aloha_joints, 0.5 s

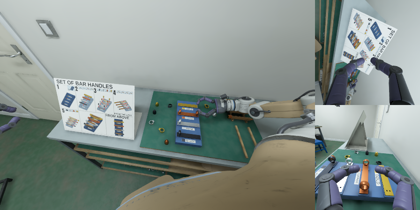R joints 17 76 -69 73 27 59 153, 367 -415 918, 55 80 -23, 83 -55 5, 33, tips 0 -25 130, 0 24 131. L joints 121 71 -108 119 -46 7 -46, 462 271 1131, 55 -51 -67, 77 0 64, 14, tips 0 16 146, 0 -15 147. Torso joints 543. Base. Head -26 49. Camera 87 -35 1410, 59 -29 -75, -44 -90 0
[2.110, 1.237, -1.879, 2.075, -0.811, 0.116, -0.808, 0.11, 0.000, 0.016, 0.146, 0.000, -0.015, 0.147, 0.293, 1.321, -1.204, 1.272, 0.470, 1.033, 2.675, 0.26, 0.000, -0.025, 0.130, 0.000, 0.024, 0.131, 0.543, 0.000, 0.000, 0.000, -0.452, 0.850]

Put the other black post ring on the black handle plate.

[2.109, 1.237, -1.879, 2.074, -0.811, 0.116, -0.808, 0.11, 0.000, 0.016, 0.146, 0.000, -0.015, 0.147, 0.736, 1.442, -1.375, 1.515, -0.088, 0.782, 1.837, 0.28, 0.000, -0.027, 0.130, 0.000, 0.025, 0.131, 0.543, 0.000, 0.000, 0.000, -0.451, 0.850]
